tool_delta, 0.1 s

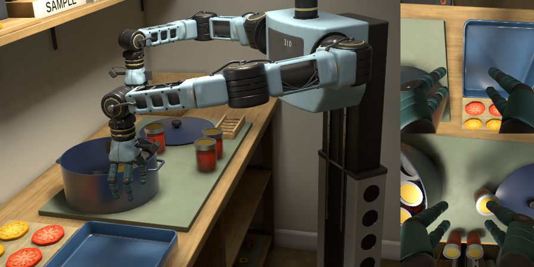R -237 568 1708, 0 100 0, 22 0 97, 60, tips 18 -38 131, 19 38 131, -19 39 131, -19 -38 131. L -213 611 1213, 0 100 0, -27 0 -96, 67, tips 19 42 131, 19 -42 131, -19 -42 131, -19 42 131. Base. Camera 777, -2 37 93, 100 6 0

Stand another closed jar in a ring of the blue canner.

R500500500500500500499t500500500i500500500m500500500r500500500 L500500500500500500501t500500500m500500500 B500500498
